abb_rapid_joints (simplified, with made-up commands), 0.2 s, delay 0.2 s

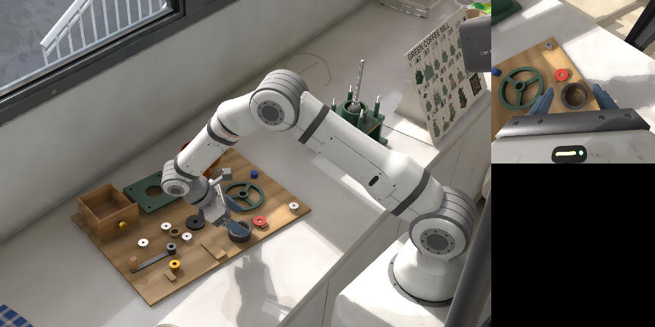R joints -20 57 89 -24 72 -20, 534 78 64, -38 -55 -74, -82 57 0, 77. Torso joints 536. Base. Camera -281 953 1233, 52 -57 -64, -73 -69 2
MoveAbsJ [-19.9,56.7,89.1,-24.3,72.2,-19.7], v10, fine, tool0;
g_MoveTo 76.5;
Set_torso [536.2];
Set_base [0.0,0.0,0.0];

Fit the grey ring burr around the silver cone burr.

MoveAbsJ [-20.1,59.1,88.3,-24.4,70.9,-18.9], v60, fine, tool0;
Set_base [-0.2,0.0,0.0];
